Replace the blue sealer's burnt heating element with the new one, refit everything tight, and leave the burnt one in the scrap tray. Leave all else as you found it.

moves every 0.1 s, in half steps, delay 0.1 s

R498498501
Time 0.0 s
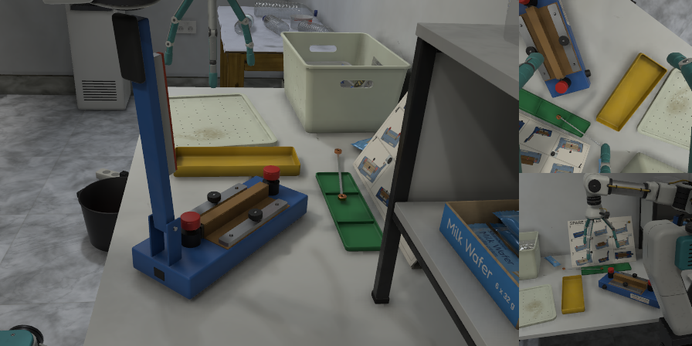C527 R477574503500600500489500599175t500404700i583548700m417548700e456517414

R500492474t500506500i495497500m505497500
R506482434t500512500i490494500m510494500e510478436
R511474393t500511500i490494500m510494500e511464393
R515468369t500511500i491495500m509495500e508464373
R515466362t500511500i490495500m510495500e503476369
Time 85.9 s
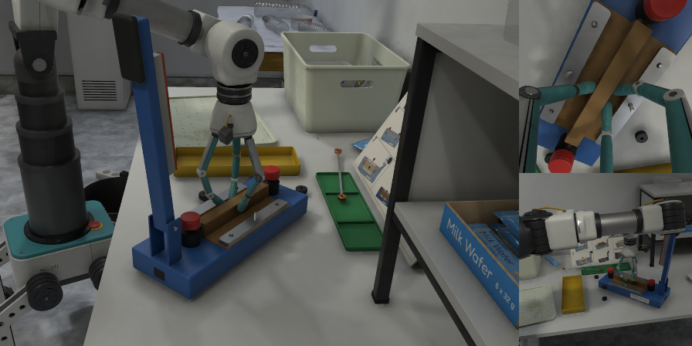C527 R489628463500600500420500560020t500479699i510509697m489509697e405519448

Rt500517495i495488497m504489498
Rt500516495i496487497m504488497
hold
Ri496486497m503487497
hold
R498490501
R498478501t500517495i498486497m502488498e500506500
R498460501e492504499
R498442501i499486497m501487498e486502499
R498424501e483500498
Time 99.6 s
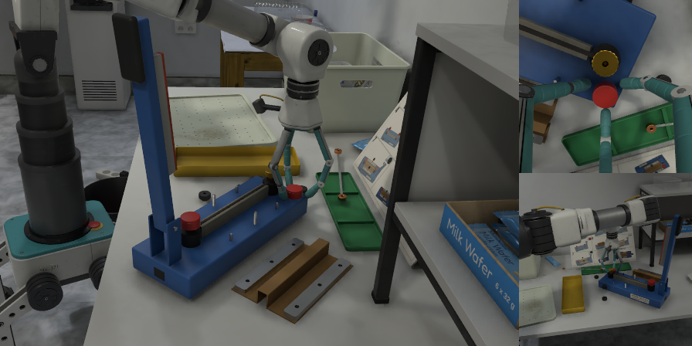C527 R520631483500600500572500569045t500471699i525514700m475515699e437522459

R488420494491542505500
R474416480489546506500
R454432462489548506500
R438456445488548504500e453498476
R426474434488546504500e443500474
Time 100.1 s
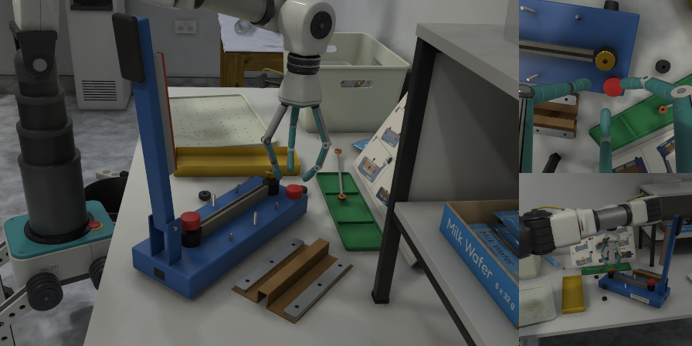C527 R517618480496600495588506548045t500471699i525514700m475515699e434521457

R419486429488546504500e435500473
R415492427487546503500e437498476
R414496425487546503500e433494477
R413496424484546503500e438492481
R413496424486546501500e434492482
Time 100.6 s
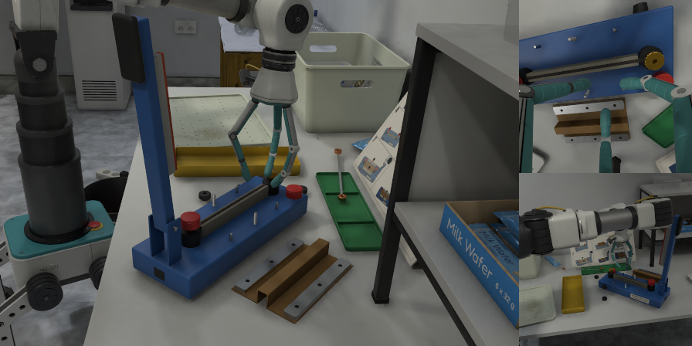C527 R502615466492599489598510517045t500471699i525514700m475515699e421520452

R414496425486546501500e436490485
R413496424487540500500e429490485
R413496424e429490488
R413494424e422490489
R412494422e420486493
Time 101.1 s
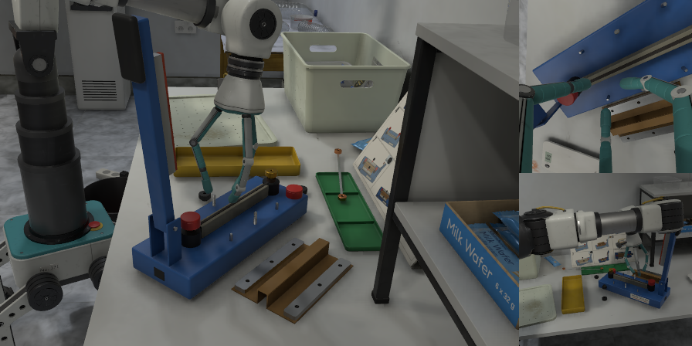C527 R485615451487598483599511488045t500471699i525514700m475515699e406518449

R426494434e432488496
R450496458e460492499
Re484498500
hold
hold
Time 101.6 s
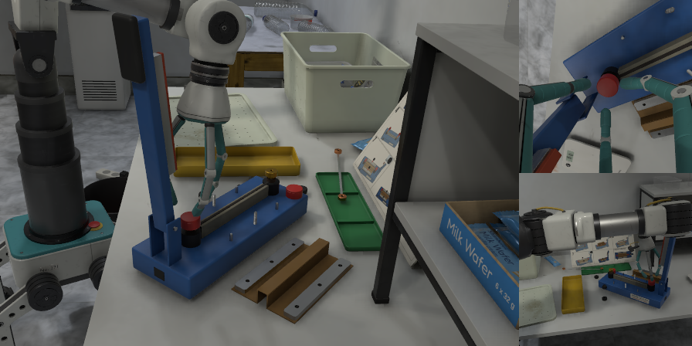C527 R473614439487598483598511486045t500471699i525514700m475515699e393516448

hold
R500514500498500501500
R501528502
R501538502
R501534502497500500500
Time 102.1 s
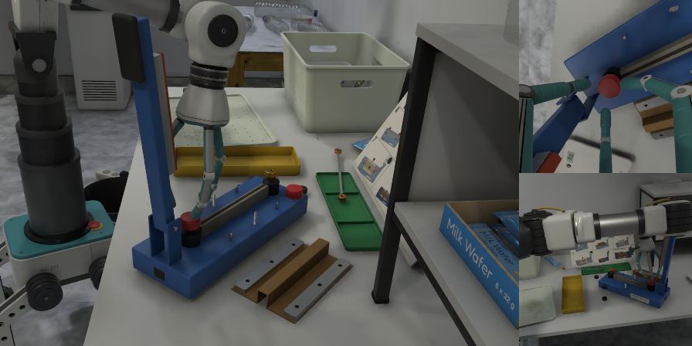C527 R472616439486597482598511486045t500471699i525514700m475515699e394516448

R498522501
hold
hold
hold
hold
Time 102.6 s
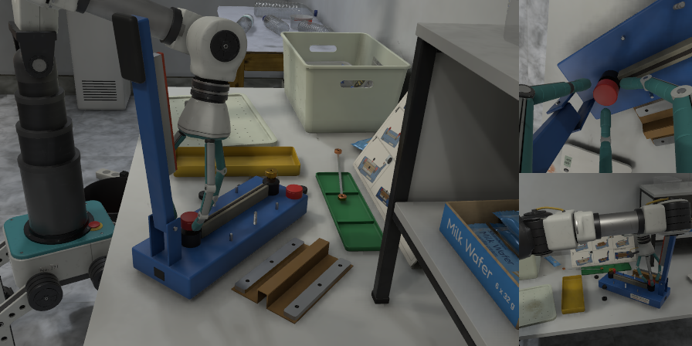C527 R473621439486597481598511486045t500471699i525514700m475515699e396516448

Rt500504500i495497500m504498500
hold
Rt500504500i495497500m504498500
Rt500504500i495497500m503498500
Rt500504500i499500499m503497500
Rt500504500i500500499m503498500
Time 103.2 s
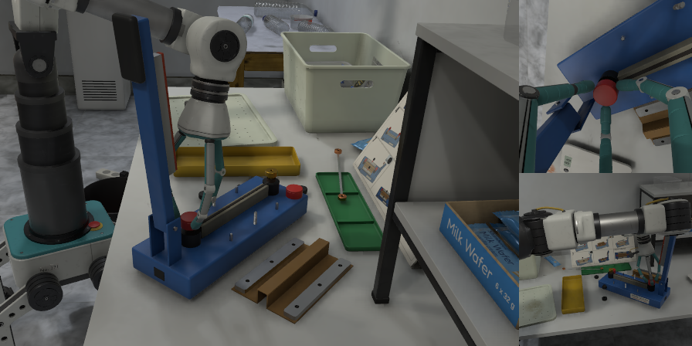C527 R473621439486597481598511486033t500477699i520511700m480512699e396516448

Rt500499500m499500500
Rt500510497i484491496m513493496
Rt500519494i474485491m523487491
Rt500516494i478487492m520488492
Rt500519493i475485490m523486490
Rt500522492i472482487m527484488
Ri472482488
hold
Rt500521493
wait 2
R498494501
R498490501
R498484501
R498476501t500523492i470480486m528482487e500506500
R498472501t500521493i472481488m526483489
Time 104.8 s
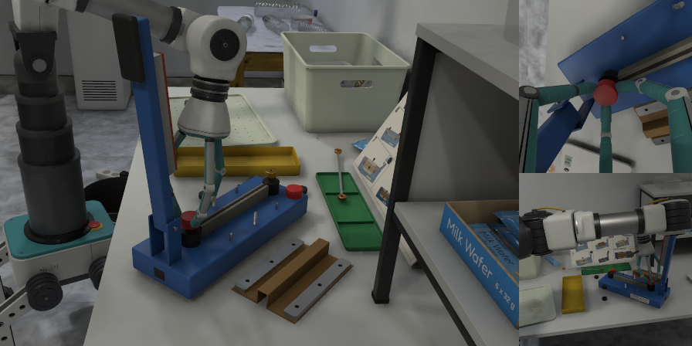C527 R473620439486597481598511486028t500480698i518511699m483511698e395516448

R500470503
R500474503
hold
hold
hold
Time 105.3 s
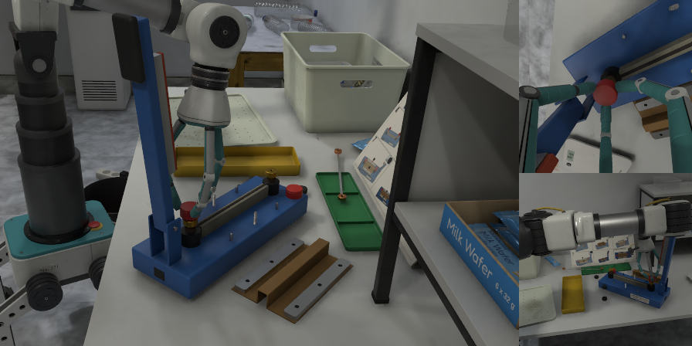C527 R473616439486597481598511486028t500480698i518511699m483510699e394516448

hold
R475492536t500517495i476484490m521485491
R453490569t500514496i480486492m518487493e469496500
R431500599t500513497i482488493m515488494e459496500
R423518611t500511497i484489494m514490495e464500500
R424546613i485490495m513492496e476502499
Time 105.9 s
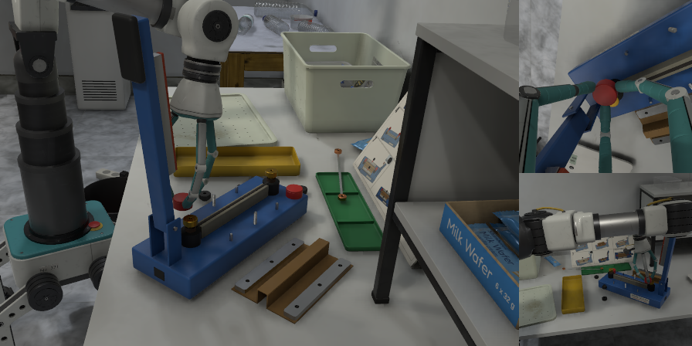C527 R468615447486597481598511486029t500479699i518510699m482510699e390515448

R430568608t500510497i487490495m512493496e497506500
R441594589e520514499
R453610569i488491495m511493496e541520500
R468614546t500510498i488492496e547520498
R480602529503500500500t500511497i486491495m512492496e551520500
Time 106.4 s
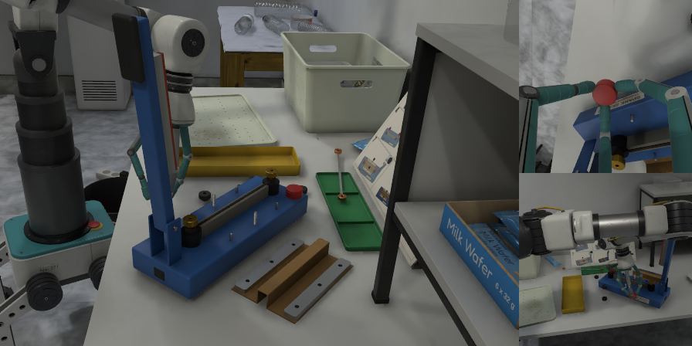C527 R455629466486597481598511486029t500478699i519510699m482510699e389516448

R487570516t500512497i484490494m514491495
Rt500514496i483489493m515490494
hold
Ri484489494
R498500501t500513497
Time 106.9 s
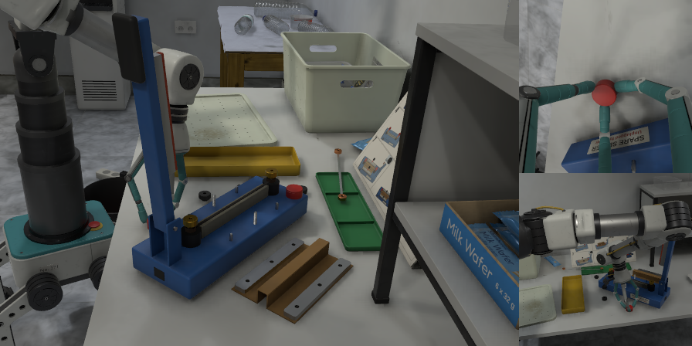C527 R452642469486597482598512486029t500478699i518510698m482509699e395519448

hold
Rt500507499i492495498m508495498
Rt500501500i501500500m501500500
Rt500499500i501501500m499500500
Ri502501500m499501500
Rt500498499i502501500m499501499
Rt500498499i503502500m498501499
Rt500495500i507504501m496503500
Ri509505502m496503501
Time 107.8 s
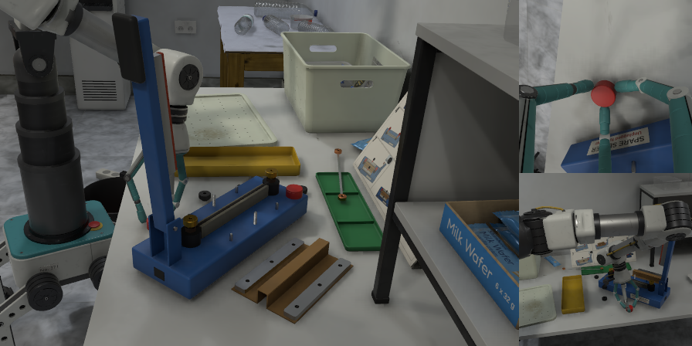C527 R452643469486597482598512486034t500475699i519510698m479511698e395519448

Ri509506502
Ri509506502
R501488502498500501500i510506502m499501500
R503470503495500504500i510506503
R509440495491500505500e501496502
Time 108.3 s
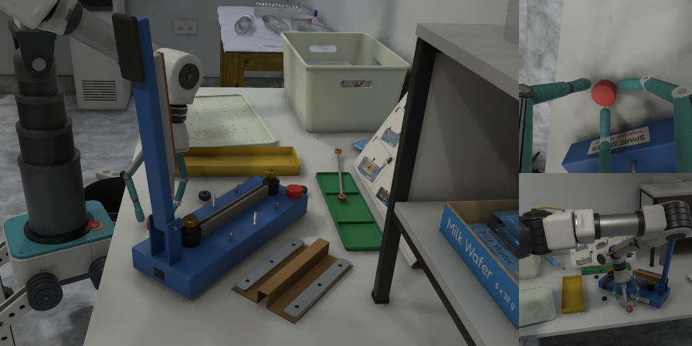C527 R452642469486597482598512486046t500471699i526515699m475514699e395519448

R517408483488500507500i500501500e492488499
R530390461488500507500i495498499e490488500
R544390436488500510500i495497499e503490500
R559404417e514494501
R567422402e518498501
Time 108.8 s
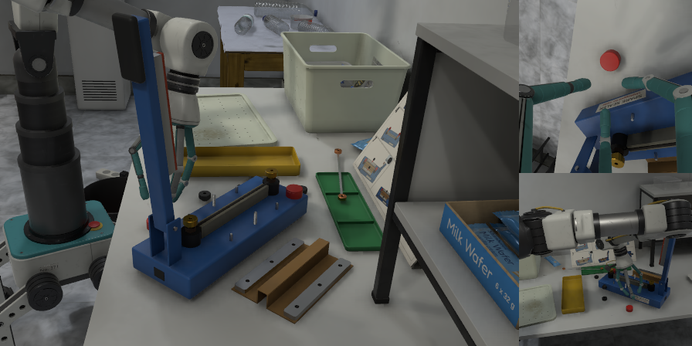C527 R457625462482595475598515485047t500471699i527516700m474514699e393517448

R573440393497500503500i499499500e530502502
R575460386e544506503
R566478400e547508504
R544490434
hold
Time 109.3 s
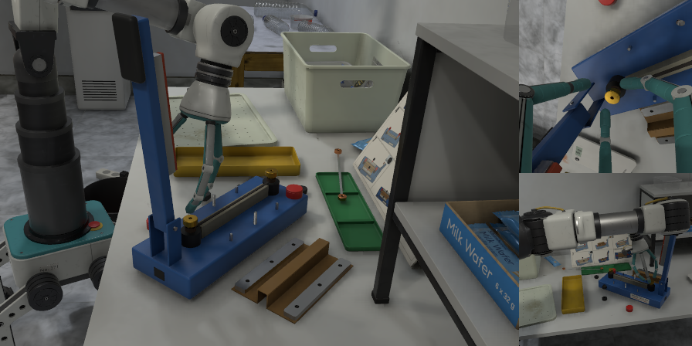C527 R471616441479594474597517485046t500471699i526515700m474515699e398517448

hold
hold
hold
R497514503
R497530503
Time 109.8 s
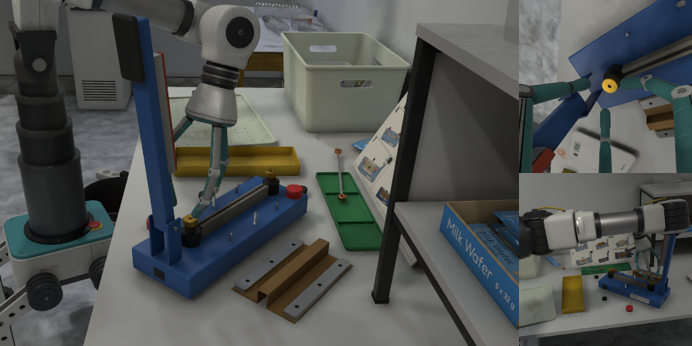C527 R473615439480594473597517485046t500471699i526515700m474515699e400517448

R497538503
R498536501
R498524501
hold
hold
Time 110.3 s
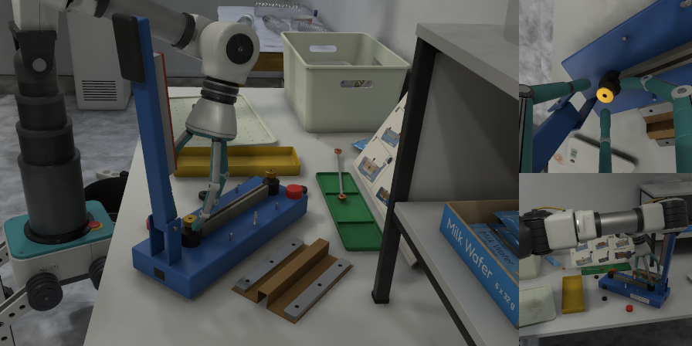C527 R473622439480594473597517485046t500471699i526515700m474515699e402517448

hold
Rt500502500i498499500m502499500
Rt500504500i496498500m504498500
hold
Rt500504500i496498500m504498500
Rt500504500i496498500m504498500
Rt500504500i496498500m504498500
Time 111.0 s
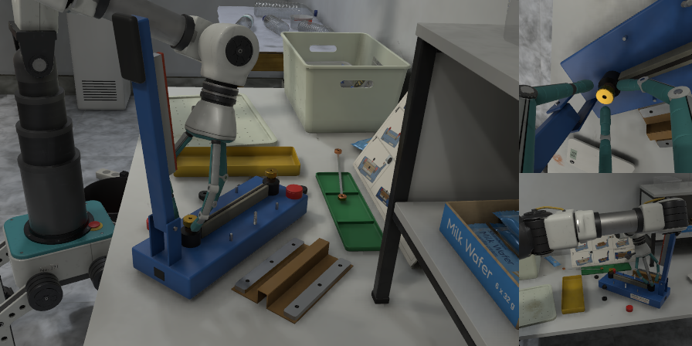C527 R473622439480594473597517485036t500475699i521512699m478512699e402517448

Rt500504500i496498500m504498500
Rt500504500i496498500m504498500
Rt500504500i496498500m504498500
Rt500504500i501500500m504498500
Rt500500501i501500500m499500500
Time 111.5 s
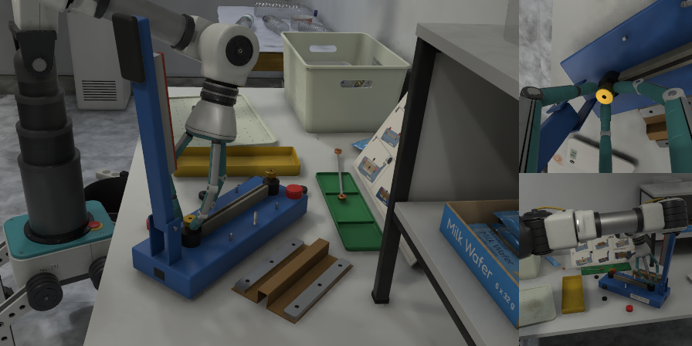C527 R473622439480594473597517485023t500482699i516509700m485509699e402517448

Rt500504499i493496498m506496498
Rt500508497i487492496m512493496
Rt500505498i492495498m508496498
R498496501498498501500t500506498i491495497m509495497
R498496501501488504500t500507497i489494496m510494496
R498496501503474507500t500508498i488493496m511493496
R498496501513442516500t500508498e506500501
R497496503519410526500
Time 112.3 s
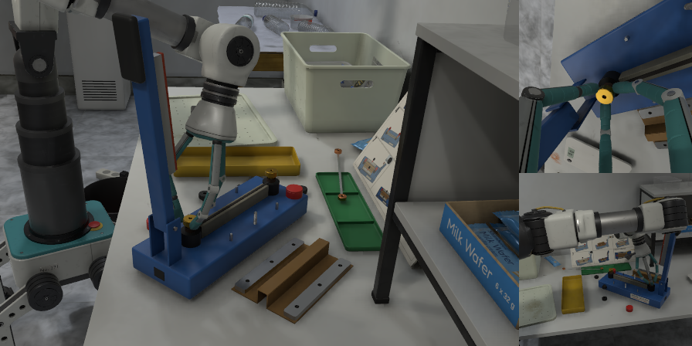C527 R473622439479594473598518490020t500484699i515509699m486508699e403517448

R497496503525386534500m511495496e508494501
R498496501527376537500
R498496501527372537500i490490495m512497496
R498496501527370537500e515490503
R497496503527370537500i491489495m512498497
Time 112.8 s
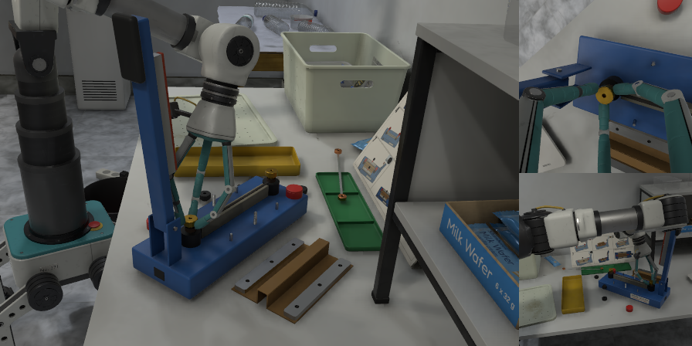C527 R473622439480594473575533557020t500484699i513510699m486506698e403515448

R497496503526370538500e513492503
R497496503526370538500
R497498503527370540500e511496501
R498498501529370539500t500510496i489492495m513496496
R497498500529370539500t500508497i490493496m511497497
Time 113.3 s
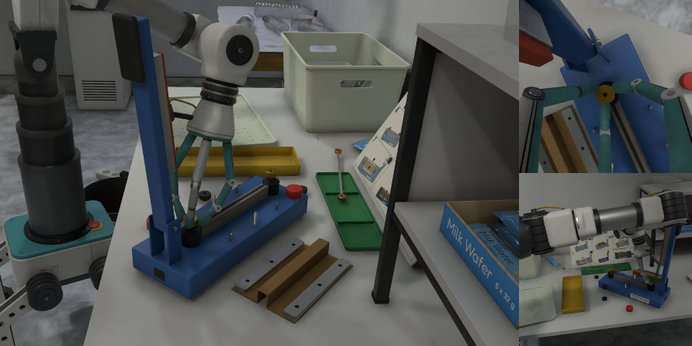C527 R473622439480594472494527596019t500483699i515507699m486507698e404512449

R497498500527368537500t500509497i489493496m512496497e513492503
R497498503526368538500t500507498m510496497
R497498503526368538500t500508498i487492495m511495497
R497498500526370538500t500507498i488492495e513494503
R498498501526370538500
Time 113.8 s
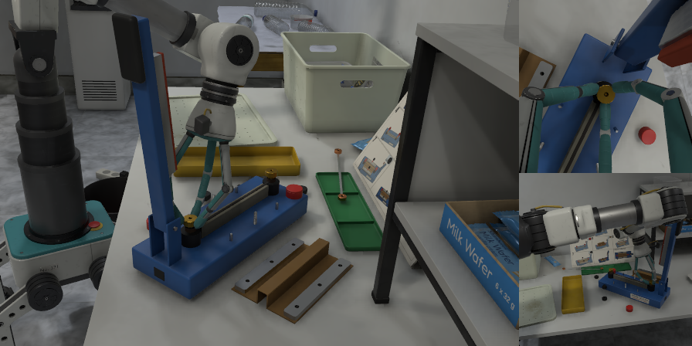C527 R473622439480594473418499557019t500484698i515508699m486507698e405510449

R498496501526376535500
R498496501520408528500
hold
hold
hold
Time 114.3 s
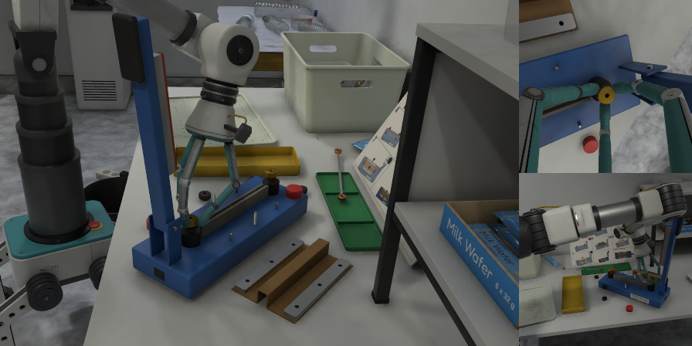C527 R473622439480594473404476486019t500484698i515508699m486507699e406508449

hold
Rt500506499m512497496
Rt500503499i494495497m506498498
R496498501499506498500t500500499i499500500m500499500
R496496501492530491500t500499500i501500500m499500500e502512499
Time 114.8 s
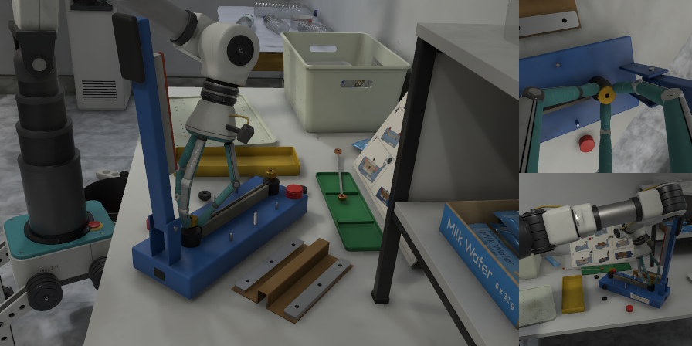C527 R473622439480594473405475484020t500484698i515508699m486508699e407508449

R498496501484570480500t500499500i501501500m498501500
R498494501478606469500t500498501i502501500m498501500
R498494501473628463500t500498500m498501500e502514499
R497494503471636461500i501501500
R497496503470640460500t500499500i501501500m498501500e499518498
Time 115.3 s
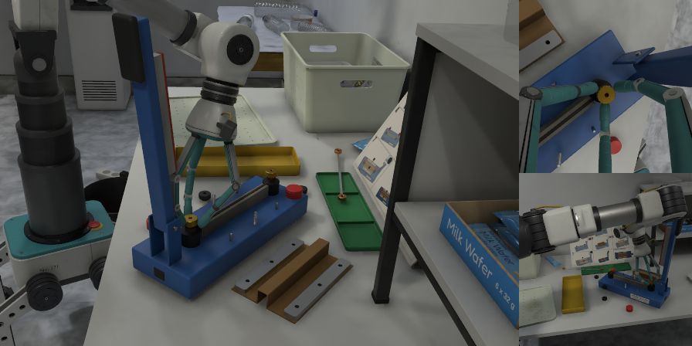C527 R473622439480594473405488530026t500481699i517510700m483509699e406509449

R498496501469642458500t500499501i501501500m499501500
R498498501469642458500t500498501m499501500e497522497
R498496501469642458500
R498496501470642457500
R498498501472642459500e499516498
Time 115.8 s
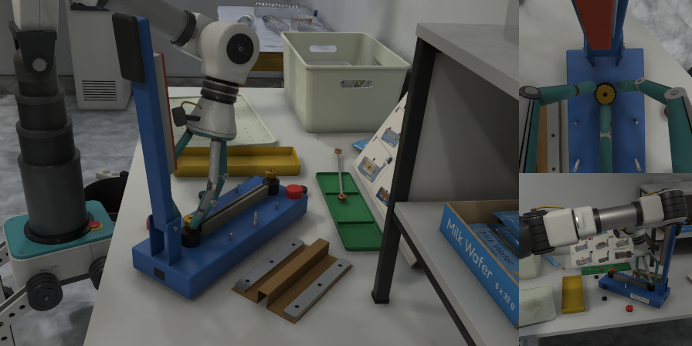C527 R473621439480594472471521593030t500479699i519511700m481510699e404512449

R498498501472640459500
R498498501470640460500e502522499
R497498500470642460500
R498496501469642458500
R498496501469642458500e503518500
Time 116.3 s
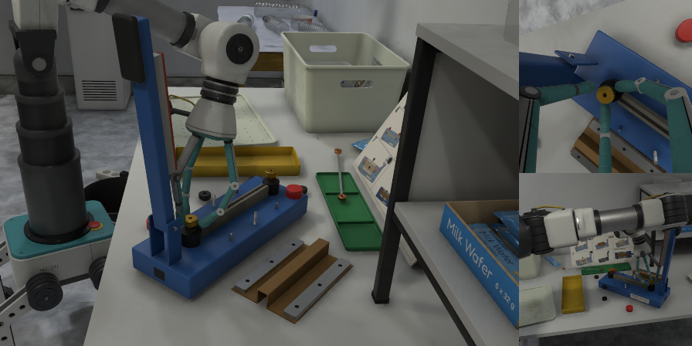C527 R472622439480594473564534569030t500479699i519511700m481510699e403515448

R498496501469642458500
R498498501470642457500e500522500
R498498501470642457500
R497498503470642457500e496522498
R497496503470642460500
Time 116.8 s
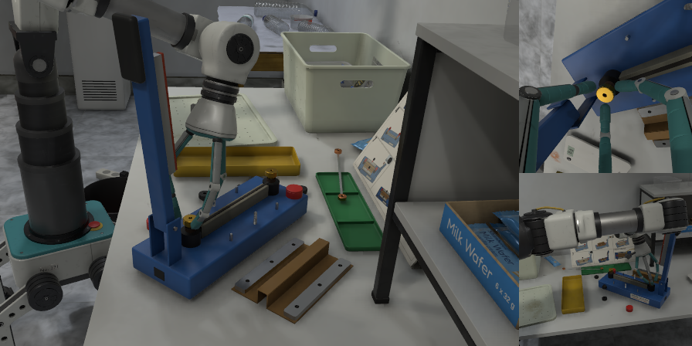C527 R473621439480594472597515479030t500479699i519511700m481510699e402517448

R498496501470640460500e500524500
R498498501470640460500
R498498501469640458500e494524499
R498496501470642457500
R497498503470642457500e494524499
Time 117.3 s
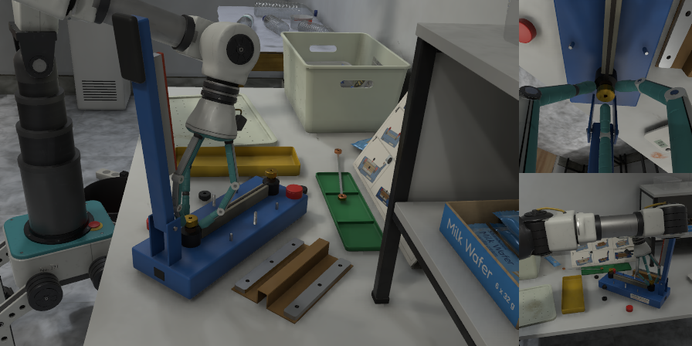C527 R473622439479594473538482409030t500479699i519511700m481510699e401521448

R497502503470642457500
R500502503469642458500e504526502
R498500501475618466500
R498498501482578478500
R498498501
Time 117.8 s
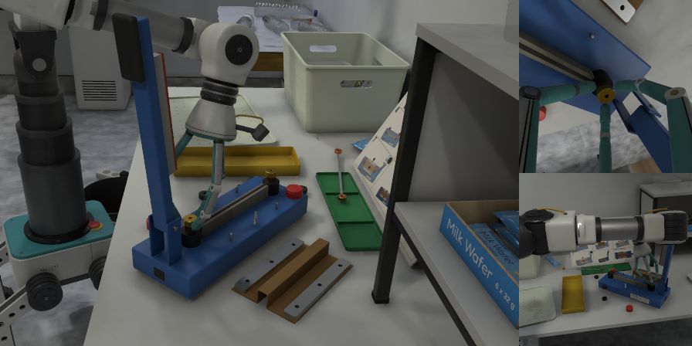C527 R473622439480594473444466424030t500479699i519511700m481510699e399525448

hold
hold
hold
Rt500502500i497498500m502499500
Rt500505500i495497500m504498500
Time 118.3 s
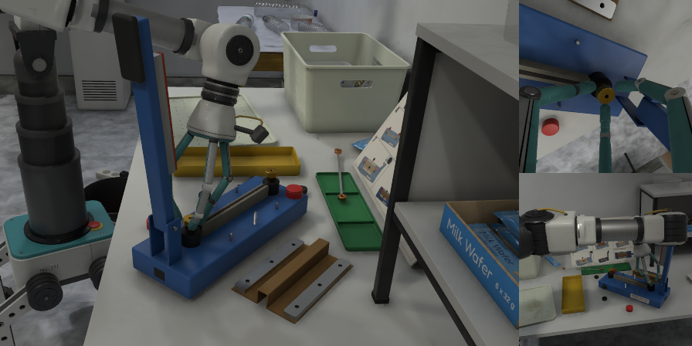C527 R473622439479594472431466436030t500479699i519511700m481510699e399526448

Ri495497500m504498500
Rt500505500i495497500m504498500
Rt500499500i499500499m504498500
Rt500502499i496498498m502499499
Rt500507498i491495497m507496498
Rt500509497i488493496m509495496
R498498501501494502500
R498496501509458511500
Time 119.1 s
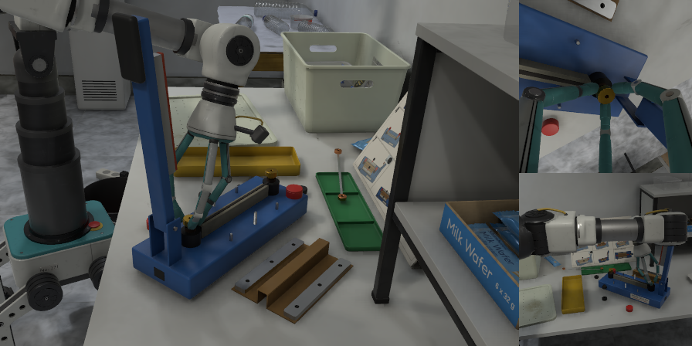C527 R473622439479594472431466436020t500483699i514508700m486508699e399526448

R498496501519416523500m509495497e508492501
R497496503525382534500i490493496
R497496503529366539500
R497496503530360540500e510482500
R497496503531360542500i492492497m511496496
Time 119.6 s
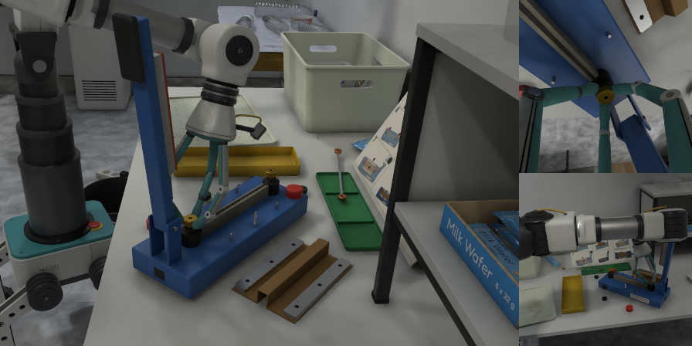C527 R473622439480594472488470406020t500483699i513509699m485507700e400523448

R497496503531358542500t500509498i491491497m513496496e517484502
R496498501530358543500t500507498i493491497m512497496
R498496501528358541500i491491497m513496496e511486501
R498496501528358541500m512496496
R497496500530358540500e514488501
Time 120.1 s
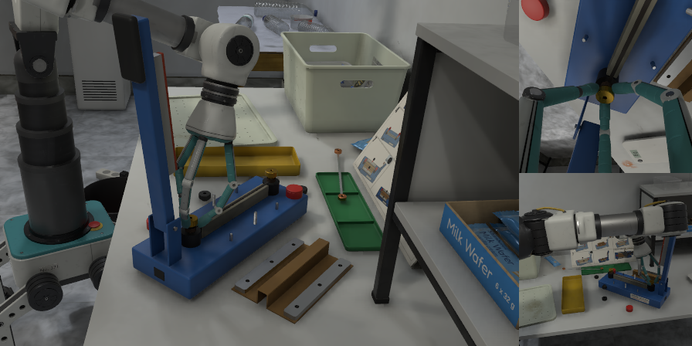C527 R473622439480594473576497435020t500484699i514508699m485508700e401519448

R497498500530358543500
R498496501530358543500e515486503
R498496501530358543500
R497494503531358542500e511490501
R497494503531358542500i489493496m509497497
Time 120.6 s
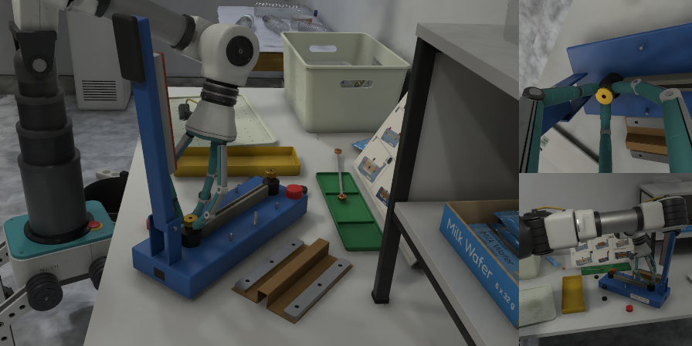C527 R473622439480594473592528526019t500484699i514508700m487508699e403516448

R497494503530360540500e508490501
R497496503528358541500
R500496503528358541500e515492503
R500496503530358543500
R498496501530358543500
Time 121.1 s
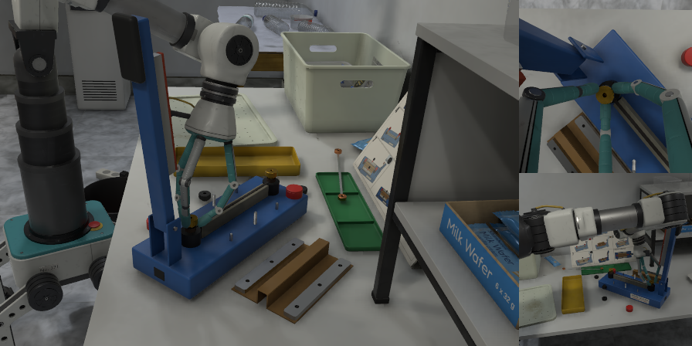C527 R473622439480594472521532592020t500483699i514508700m486508698e404513448

R498496501530358543500e513492503
R497498503530358540500
R497498503530358540500
R497498500530358540500e513492503
R498498501528358541500
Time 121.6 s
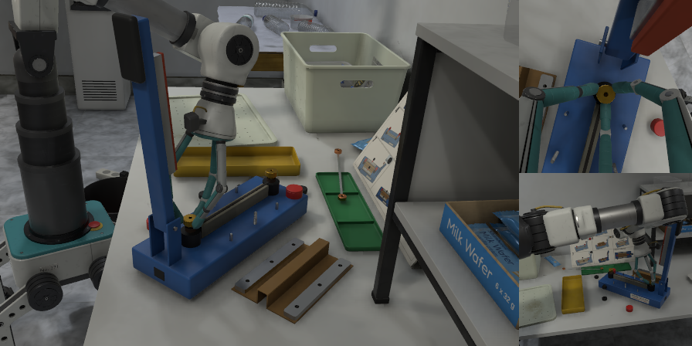C527 R473622439480594473430506571019t500484699i514508700m486508698e405511449

R498498501530358543500e513494503
R498496501527366540500t500506499i488491495
R498496501521402529500
R497496503511442517500
hold
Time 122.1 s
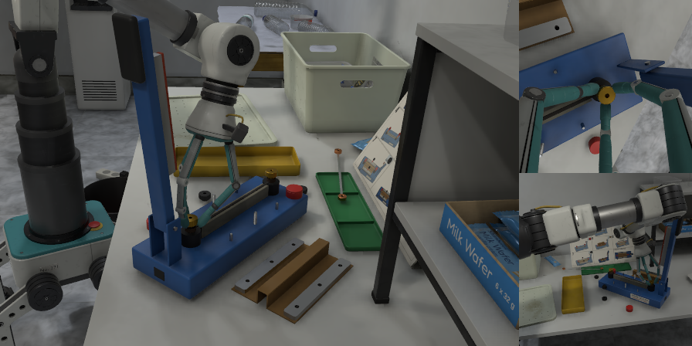C527 R473622439480594473403477493019t500484699i514508700m486508699e406508449

hold
hold
hold
R498498501500504500500t500503499i494496498m505498499
R498496501497514497500t500501500i499500500m500500501
R498496501490550488500t500499500i501500500m499500500e504512499
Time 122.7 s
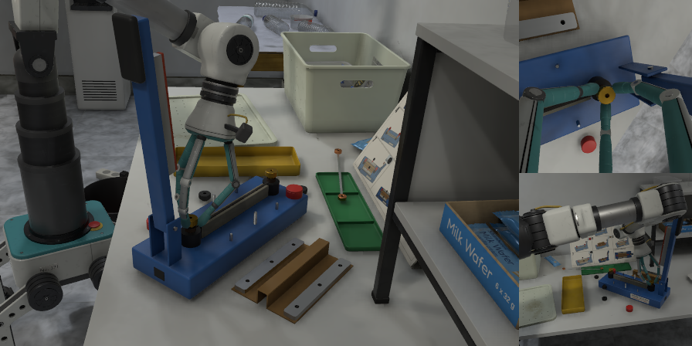C527 R473622439480594472404476486020t500484699i514508700m486508699e406508449

R498494501481588474500t500498500i501501500m499501500
R497494500474620465500t500498500i501501499m498501499e497518497
R497494500471634461500t500497500i502502500m498501500
R497494503470640460500t500498500i502501500m498501500
R498496501470640460500t500498500i503502500e502516499
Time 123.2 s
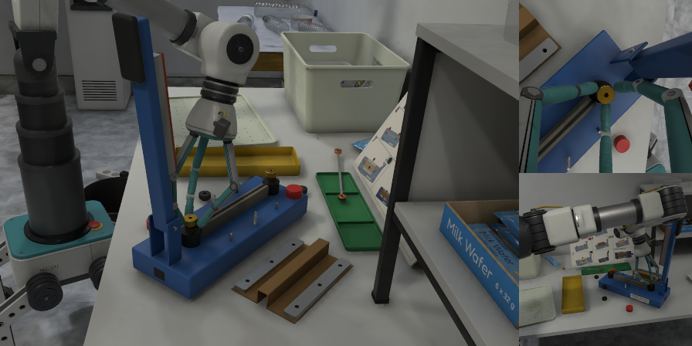C527 R473621439480594473409493541026t500481699i517510700m483510699e405509449

R498496501469642458500i502501499
R498496501469642458500m499500500e499520498
R498496501469642458500i500500499
R498498501470640460500e502516499
R498498501472640459500t500499500
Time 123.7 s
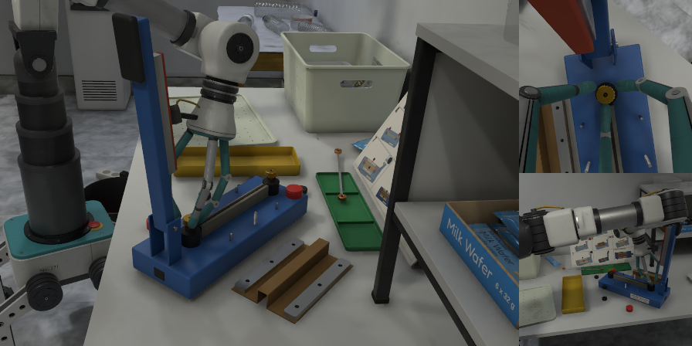C527 R473621439480594472483524596030t500479699i519511700m482511699e404512449

R498498501472642459500e499518498
R498498501469642458500
R498498501469642458500e499522498
R496496501469642458500
R497496503470642457500
